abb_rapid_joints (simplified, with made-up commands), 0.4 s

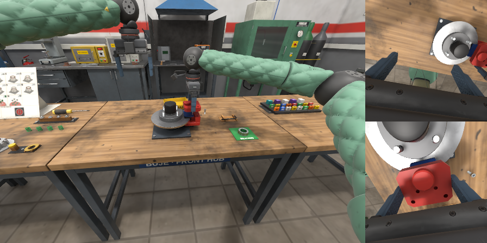R joints 103 39 -88 104 101 -97 -24, 752 -116 132, 0 0 -100, 100 -1 0, 92. L joints 119 37 -94 96 -65 100 -119, 750 124 288, 0 0 -100, 0 -100 0, 110. Torso joints 478. Base. Head -6 31. Camera 153 -9 410, 85 -9 -53, -10 -99 0
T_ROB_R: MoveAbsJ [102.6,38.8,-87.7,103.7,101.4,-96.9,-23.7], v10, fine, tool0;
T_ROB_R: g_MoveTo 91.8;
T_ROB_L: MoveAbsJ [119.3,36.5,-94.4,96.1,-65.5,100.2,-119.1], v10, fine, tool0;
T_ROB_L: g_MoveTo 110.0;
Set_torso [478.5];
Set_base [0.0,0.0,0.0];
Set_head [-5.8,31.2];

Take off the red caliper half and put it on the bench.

T_ROB_R: MoveAbsJ [105.3,42.5,-86.9,106.6,104.2,-98.9,-23.9], v150, fine, tool0;
T_ROB_R: g_MoveTo 81.8;
T_ROB_L: MoveAbsJ [119.4,36.5,-94.4,96.0,-65.4,100.3,-119.1], v10, fine, tool0;
Set_torso [477.1];
